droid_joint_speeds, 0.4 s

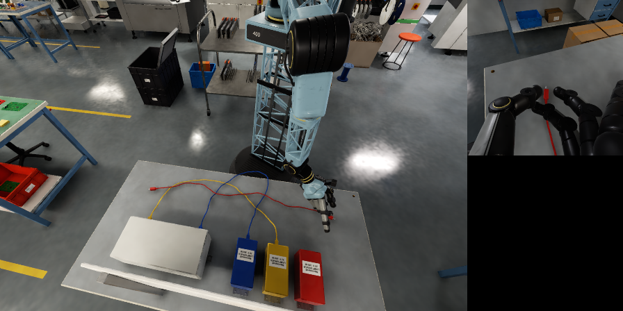R joints -35 87 8 101 -50 -48 75, 398 541 882, -7 76 -65, 100 9 0, 20, tips 0 -17 176, 30 127 155, 0 26 178, -30 -16 166. Torso joints 898. Base. Camera 947 441 1712, -48 -40 -78, -62 78 -2

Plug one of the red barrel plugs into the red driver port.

[-0.01, 0.07, 0.01, -0.07, 0.00, 0.01, 0.00, 0.87, 0.000, 0.000, 0.000, 0.000, 0.000, 0.000, 0.000, 0.000, 0.000, 0.000, -0.008, -0.014, 0.000, 0.000, 0.000, 0.000]
